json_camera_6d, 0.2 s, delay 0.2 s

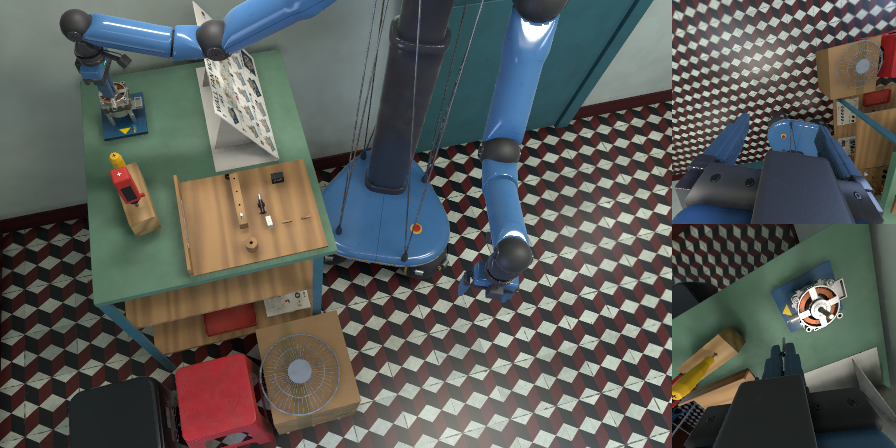R -619 -362 1453, -5 46 88, 2 -88 47, 8. L 360 168 1311, -4 46 89, -99 -15 3, 94. Base. Camera 1356, 4 -46 -89
{"right": {"position": [-0.619, -0.362, 1.453], "rotation": [-0.999, -0.035, -0.035, 0.015, -0.885, 0.465], "gripper": 0.008}, "left": {"position": [0.360, 0.168, 1.311], "rotation": [-0.148, 0.876, -0.459, -0.988, -0.150, 0.032], "gripper": 0.094}, "base": [0.000, 0.000, 0.000]}

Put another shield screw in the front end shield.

{"right": {"position": [-0.616, -0.398, 1.493], "rotation": [-0.999, -0.031, -0.026, 0.016, -0.888, 0.459], "gripper": 0.000}, "left": {"position": [0.361, 0.168, 1.311], "rotation": [-0.148, 0.876, -0.459, -0.988, -0.150, 0.032], "gripper": 0.094}, "base": [0.000, 0.000, 0.001]}
